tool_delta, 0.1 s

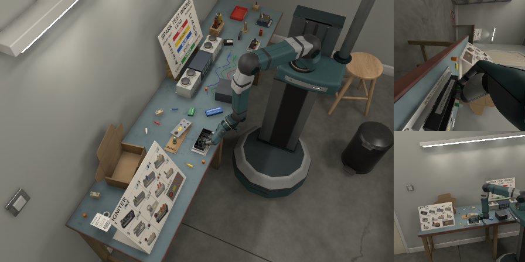R 36 1567 1023, -73 66 18, -32 -11 -94, 0, tips 15 35 125, 16 54 126, 6 44 67. Base. Camera 1614, 0 82 57, 100 0 0

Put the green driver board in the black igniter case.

R500499500500500500501t500502500i500498499m500500500
